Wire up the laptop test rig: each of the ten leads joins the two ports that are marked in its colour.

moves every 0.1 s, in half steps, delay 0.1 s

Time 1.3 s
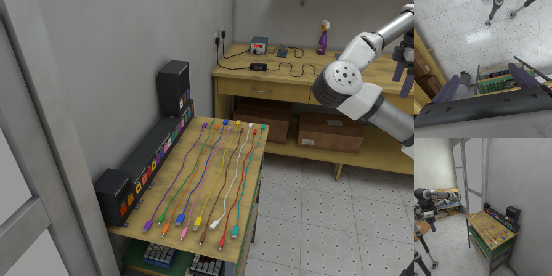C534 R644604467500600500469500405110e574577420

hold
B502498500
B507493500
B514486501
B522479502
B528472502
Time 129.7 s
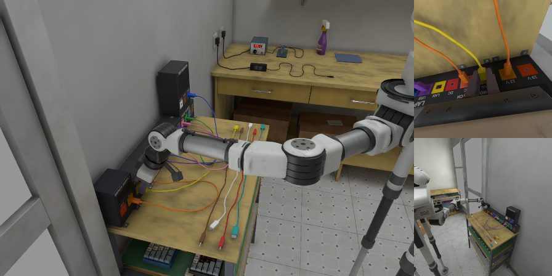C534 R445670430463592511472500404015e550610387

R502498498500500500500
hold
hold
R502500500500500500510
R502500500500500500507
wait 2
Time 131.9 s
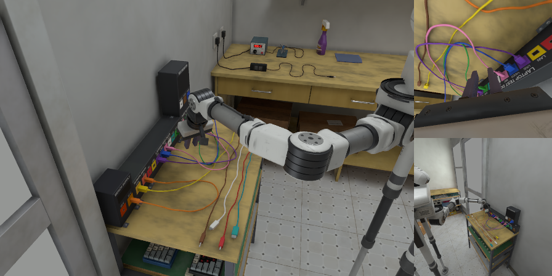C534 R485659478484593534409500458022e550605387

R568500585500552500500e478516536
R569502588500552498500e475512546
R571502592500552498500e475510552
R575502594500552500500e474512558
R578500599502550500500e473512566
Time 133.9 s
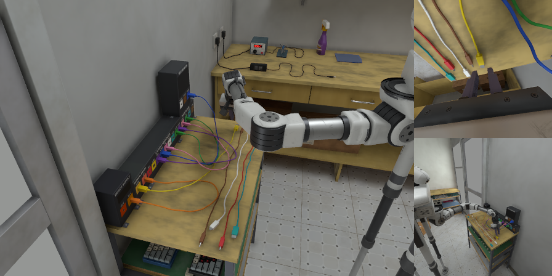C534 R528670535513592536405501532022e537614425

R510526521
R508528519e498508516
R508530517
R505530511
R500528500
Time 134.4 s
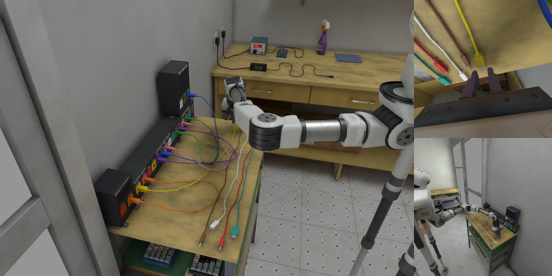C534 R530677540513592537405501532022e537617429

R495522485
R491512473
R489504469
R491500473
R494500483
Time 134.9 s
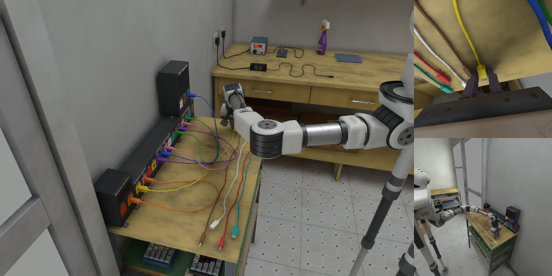C534 R528680534513592537405501532022e537620424

hold
hold
hold
R502500500500500502478
hold
hold
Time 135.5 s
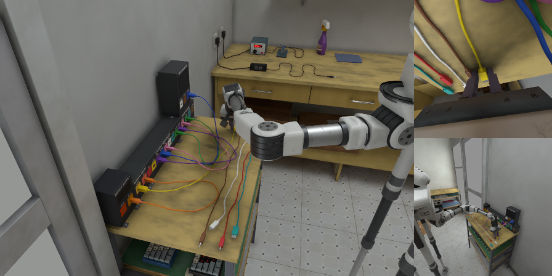C534 R528680533513592537405500532016e537619423

hold
R500502500
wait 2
R500484498
R499464494
R500438484500496500500
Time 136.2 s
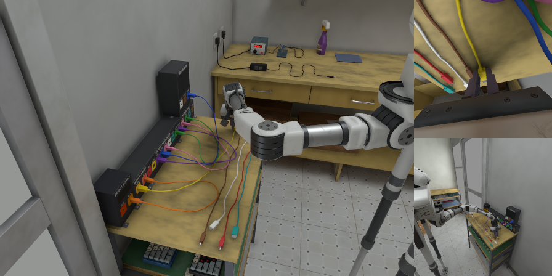C534 R528678533513592537405500532015e538619423

R503422468500488500500
R505422436500476500500e513446433
R504438404500464498500e527444398
R504462384500454498500e541454378
R505484376500450498500e551470379
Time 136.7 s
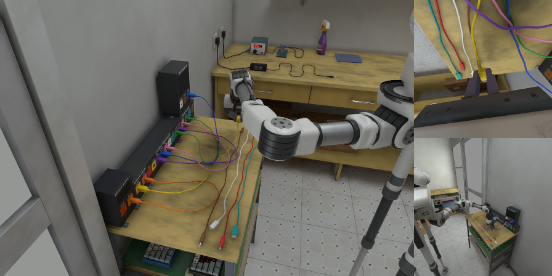C534 R529661517504592539401500511015e541608408

R501494377498448500500e558474383
R496498383498448500500e563476394
R487502388500448498500e566480406
R477500391500446498500
R465500394500446500500
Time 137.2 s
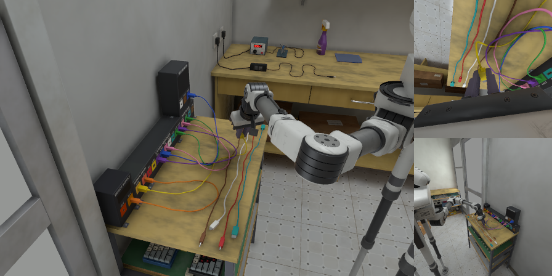C534 R527660483484592536409501459015e560600375

R452500401498448500500e554486447
R433500409498448500500e540484466
R416500421500446500500e522486484
R398500439500446500500e498490504
R384502456500448500500e473492527
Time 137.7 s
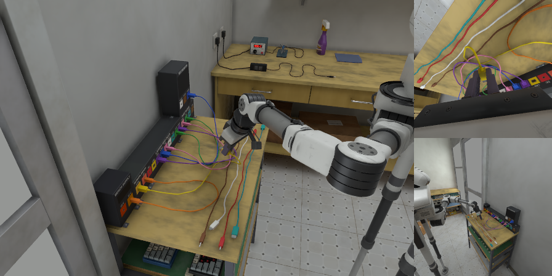C534 R507660460470592524440501420015e568597367

R375502469498452502500e457498542
R370504474498456502500e450504551
R371510481500466502500e448514555
R377522487500478500500e448524559
R396540499500490502500e452536555
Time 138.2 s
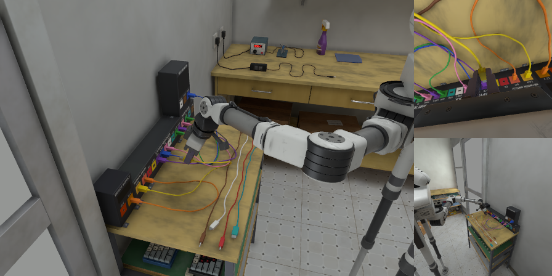C534 R477661454464592512469500405015e559598377

R420554512e458538552
R442540516500500502500
R458520514
R477506510
hold
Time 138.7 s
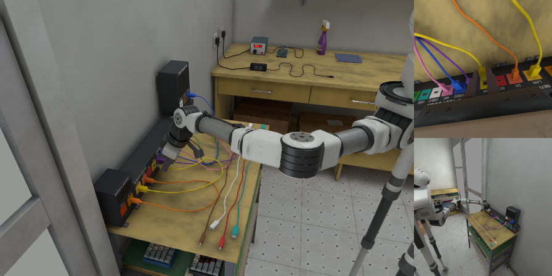C534 R459670456463592511472500404015e548607390

hold
hold
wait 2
R496500502
R492500501
R492500503
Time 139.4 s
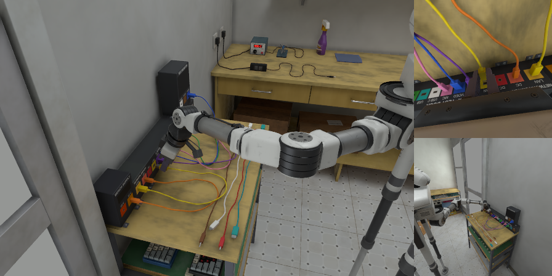C534 R459670456463592511472500404015e548607391

R492500503
R492500503
R492500503
R492500503
R490500503
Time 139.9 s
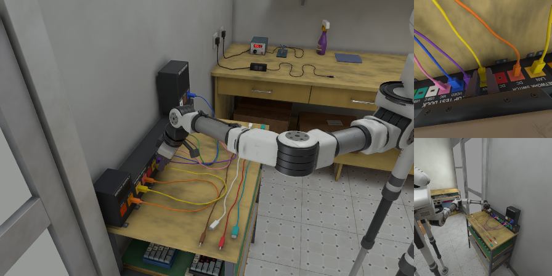C534 R457670457463592511472500404015e547608392

R490500503
R490500503
hold
R494500501
hold
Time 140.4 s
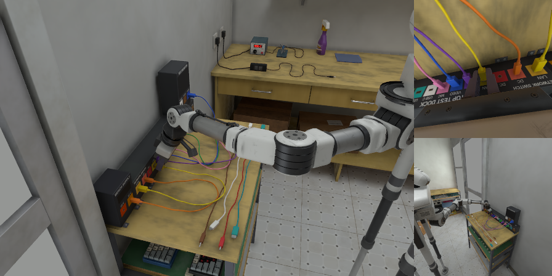C534 R455670457463593510472500404015e546608394

hold
R490500503
R486500503
R484500502502500504500
R481498504501500506500
R482498502501500508500
R482498502
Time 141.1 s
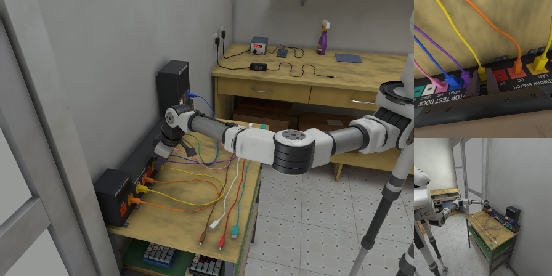C534 R454670458463592510472500404015e546609395

hold
R484498502
R492498501502500504500
R500500500500500500500
R502500498
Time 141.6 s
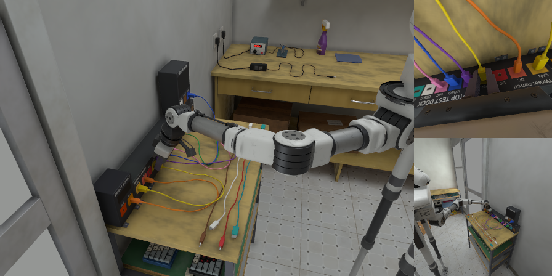C534 R454670458463592511472500404015e546609395

hold
hold
R502500500500500500510
R502500500500500500507
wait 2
R500496500
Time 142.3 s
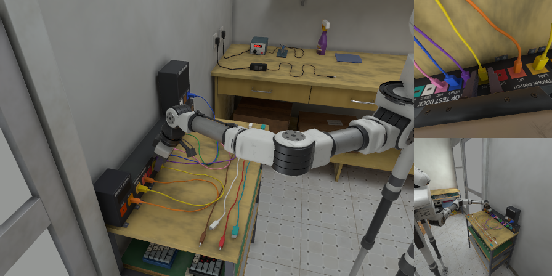C534 R454670458463592511472500404025e546609395

R504484498e502482498
R512468501500502500500
R530456517502508500500
R552452538504518502500
R570464560508534503500e519486468
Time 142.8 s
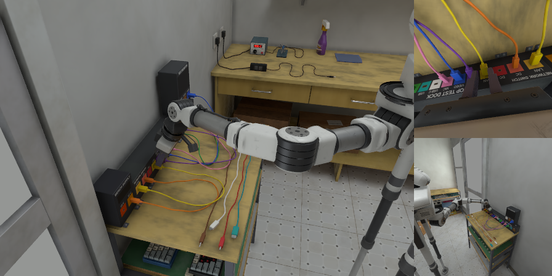C534 R457664459463592512469500405022e547605393

R581478575510546505500e515500471
R580492581510550505500e513514475
R575498576510552505500e506526484
R571500572512552505500e503532488
R570500566512552503500e503532490
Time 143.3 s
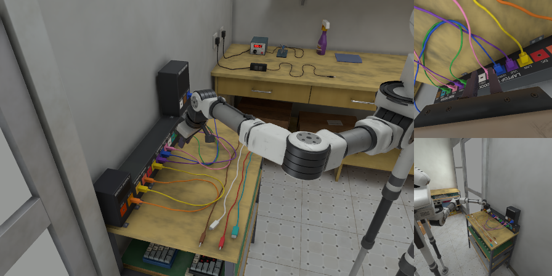C534 R477659478468589533435504424022e551605386

R568500563512552503500e501538494
R566500563512552505500e496540504
R566500563512552505500e493536509
R568500563512552505500
R570500564512552505500
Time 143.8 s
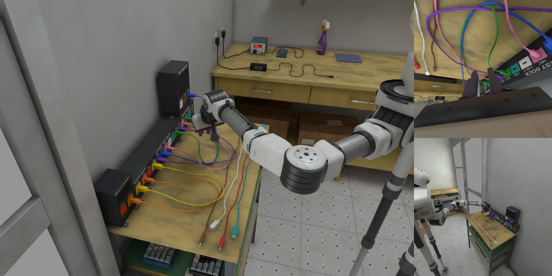C534 R497659496488583555405507468022e550617387

R574498566512550505500
R579500571510550505500e485532533
R585500575510550505500e482526540
R590504580510546505500e479524550
R592508582508540503500e478520556
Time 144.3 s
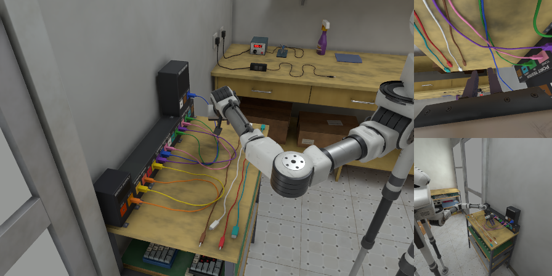C534 R516658513509577563401503510022e546624394

R581520575506524503500e483518548
R564532563e488514539
R534538538
R510536515
R498522502
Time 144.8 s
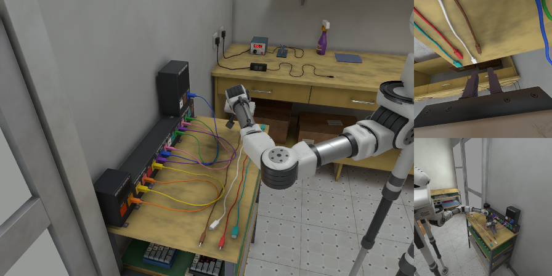C534 R534665530520575563404501529022e543630405

R498508500
hold
hold
R500512500
R500526498500502500500
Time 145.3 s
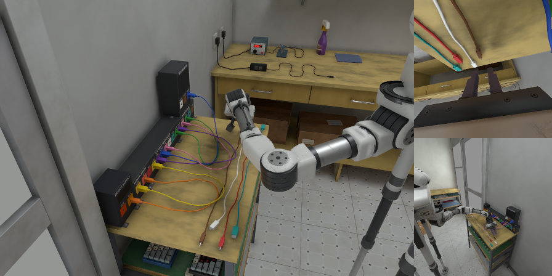C534 R534668531520575564404501529022e543631405

R502542498
R502548498500502500500e504520500
R500546498
R500536500
R500520500
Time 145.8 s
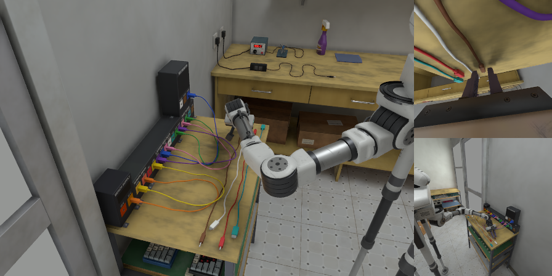C534 R534678530521575563405501530022e544636405

hold
hold
R498502500498500500478
hold
hold
R500502500500500500500
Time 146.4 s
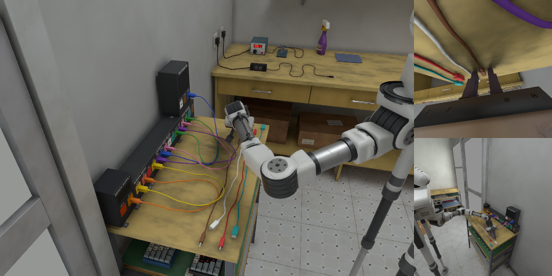C534 R534680530521575563405501530022e544637405

hold
hold
hold
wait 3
R500484498
R500466496500498500500
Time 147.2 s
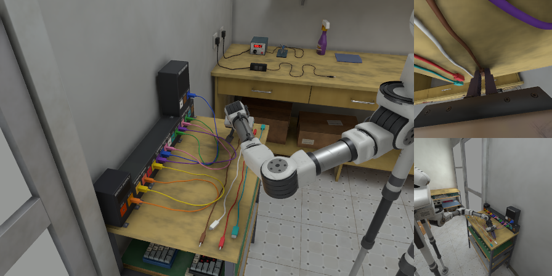C534 R534680530521575563405501530010e544637405

R496446498500484500500e495460487
R490436499500468500500
R479434508500456500500
R470442519502450500500
R463456528500448500500
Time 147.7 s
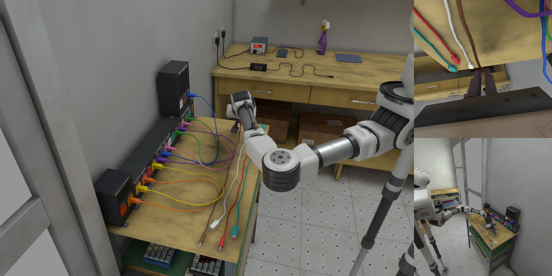C534 R531665531504575566400501505010e543624403

R458468534500448500500e486450535
R454478535500446500500e483460545
R454488533502446500500e485472551
R456496534500446500500
R456494534500446500500
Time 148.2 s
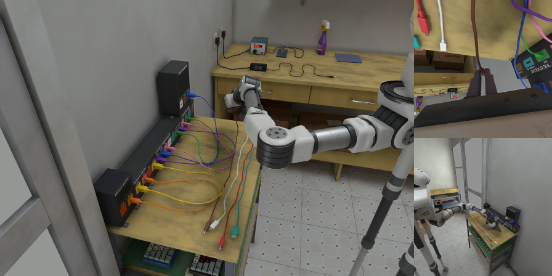C534 R519659539472575560409500458010e539615415

R458500534500446500500
R456504534500446500500
R454506533500446500500e495496584
R454508533500446500500e500494593
R450514535500446500500e504500595
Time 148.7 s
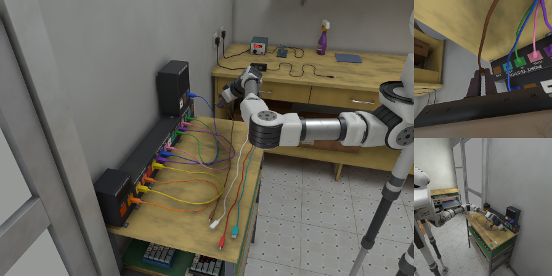C534 R508659548449575542436500423010e537614432

R446524535500448500500e510510598
R443540528500462502500e514518578
R444552520500476502500e512526560
R450538515500488500500
R461518512
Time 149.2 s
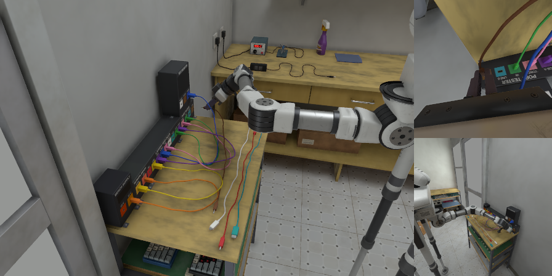C534 R494666556436574519470499404010e539617454

R477506506
hold
hold
hold
hold
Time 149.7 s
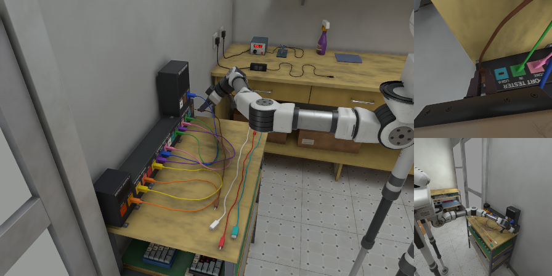C534 R489669557436575518472499404010e540619457

R496500502
R492500501
R490502501
R490502503
R490500503
R492498503
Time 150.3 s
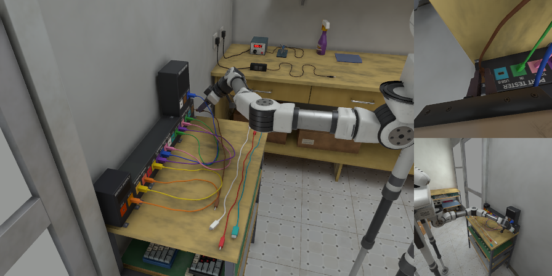C534 R487669557436575518472499404010e540620458

R492500503
R490500503
R488500503
R486500503
hold
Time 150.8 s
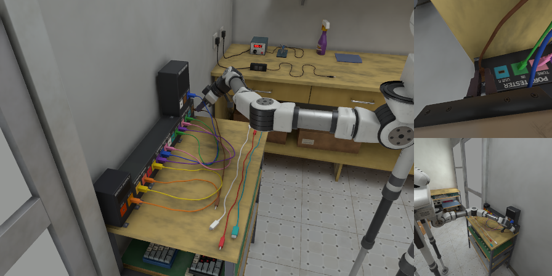C534 R484669558436575518472499404010e541620459

hold
R490500501502500502500
R484500502
R480500502502500504500
R478498500
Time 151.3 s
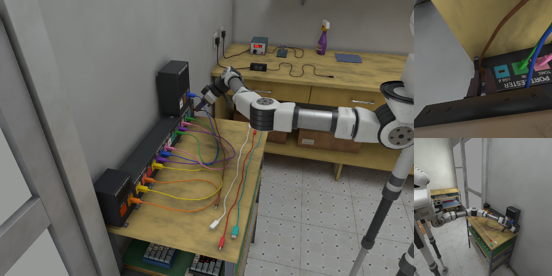C534 R484669559436575518472500404010e541620460

R474498499501500506500
R474498497501498506500
hold
hold
R490498499500500502500e500494500
R500500498500500498500e498490498
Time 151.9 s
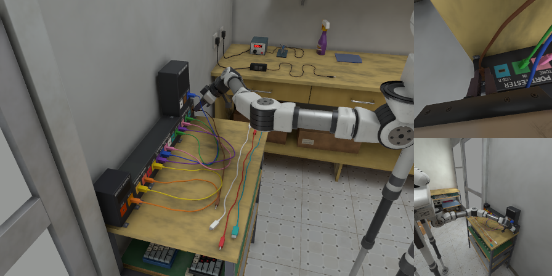C534 R483669559435574519472500404010e541620460

R502500498
R502500498498500500500
R500500498
hold
R500500498498500498510
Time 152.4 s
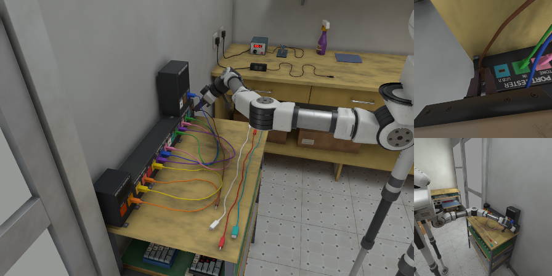C534 R483669559435574519472500404010e541619460

R502500498498500498507
hold
hold
R500498498
R512492497
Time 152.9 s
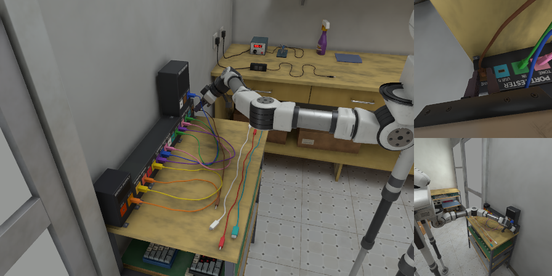C534 R483669558436575518472499404017e541619460

R529482491502500500504
R550470479502496500500
R566462463502488498500
R570462431503476494500
R561468400503464492500
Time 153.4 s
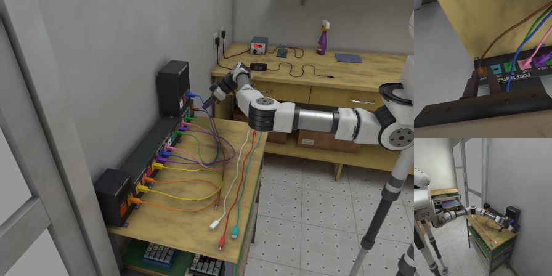C534 R495662552435575516478501402021e539617454

R539480379505454490500
R520490369505450488500
R507500370505448488500
R503502374505446488500
R502504380505446488500
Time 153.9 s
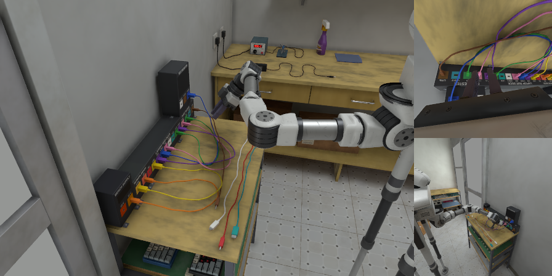C534 R502658517441580491525507403021e537620432

R502504382505446488500
R504504384505446486500
R504502386505446486500
R504504384505446488500
R504504380505446488500
